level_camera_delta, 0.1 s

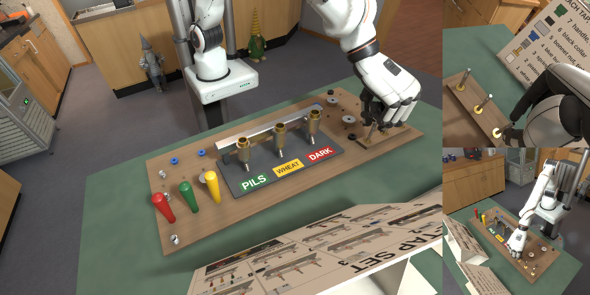R 370 425 463, 0 100 0, 67 0 -74, 4, tips 21 48 177, 22 84 178, 9 62 106, -14 57 94, -31 55 85. Base. Camera 518, -10 70 71, 99 14 0

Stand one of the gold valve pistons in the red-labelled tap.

R500500500500500500496t500506500i500496500m500500500r500500500l500500500
